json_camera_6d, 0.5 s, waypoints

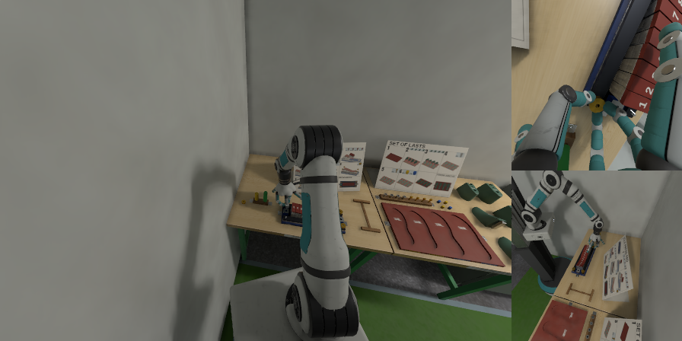R 172 182 948, 16 83 53, -63 50 -59, 19, tips 0 -17 145, 112 -36 129, 12 13 145, -10 14 145, -112 -36 129. Base. Camera 1634, 0 -72 -69
{"arm": {"position": [0.172, 0.182, 0.948], "rotation": [0.757, 0.246, -0.605, -0.634, 0.499, -0.591], "gripper": 0.019, "thumb": [0.000, -0.017, 0.145], "index": [0.112, -0.036, 0.129], "middle": [0.012, 0.013, 0.145], "ring": [-0.010, 0.014, 0.145], "little": [-0.112, -0.036, 0.129]}, "base": [0.000, 0.000, 0.000]}

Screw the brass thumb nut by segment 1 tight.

{"arm": {"position": [0.172, 0.181, 0.947], "rotation": [0.500, 0.398, -0.769, -0.862, 0.315, -0.397], "gripper": 0.004, "thumb": [0.000, 0.007, 0.128], "index": [0.112, -0.036, 0.129], "middle": [-0.003, -0.005, 0.131], "ring": [0.003, -0.004, 0.131], "little": [-0.111, -0.036, 0.129]}, "base": [0.000, 0.000, -0.001]}
